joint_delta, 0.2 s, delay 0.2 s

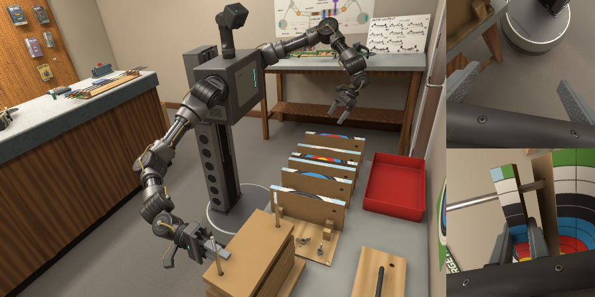R joints 151 122 -137 75 -19 23 -33, 451 -799 188, 99 -9 -6, -5 1 -100, 20. L joints 112 23 -143 88 -38 53 -166, 500 216 125, -44 -30 -85, -57 82 0, 110. Torso joints 643. Base. Camera 761 -1162 785, -51 70 -50, 85 51 -14

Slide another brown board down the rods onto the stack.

R507502481487506507493510 B500500500
